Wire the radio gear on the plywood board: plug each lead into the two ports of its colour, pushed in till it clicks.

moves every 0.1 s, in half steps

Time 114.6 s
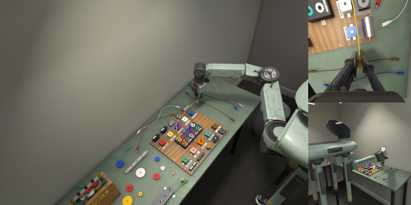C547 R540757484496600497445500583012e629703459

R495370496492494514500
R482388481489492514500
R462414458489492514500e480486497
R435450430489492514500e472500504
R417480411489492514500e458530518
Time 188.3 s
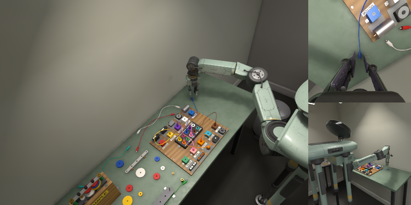C547 R535761500500600500401500488023e615703460

R500538497
R500514500500502500500
hold
hold
R497534510500498500497
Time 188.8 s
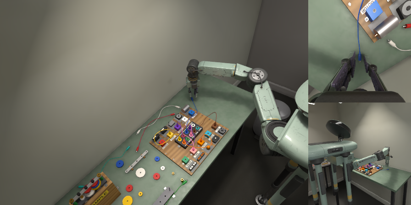C547 R535765500500600500401500490023e616705460

R495566519500496500497
R498576516
R499560507
R500532500
R500514500
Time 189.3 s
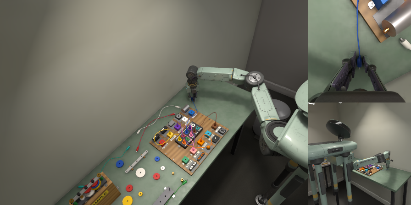C547 R534779503500600500401500488020e614712462

hold
R500498500500500500489
R500498500
hold
hold
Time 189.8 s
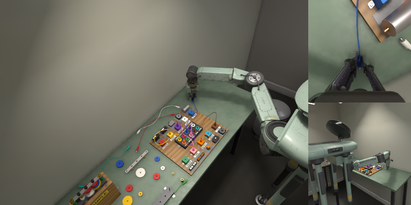C547 R534779503500600500401500488012e614712462

hold
hold
R500468500
R500432500497502500500
R500396500492512501500
R501382498486524499500
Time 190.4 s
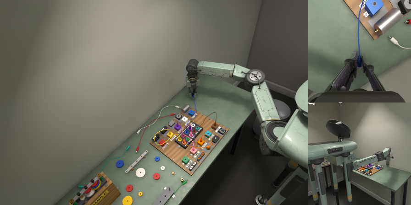C547 R534764503500600496400499494012e613707461

R500372497478532498500
R496376492474534500500
R492386474472538504500
R485410448474540505500
R475448415474540505500
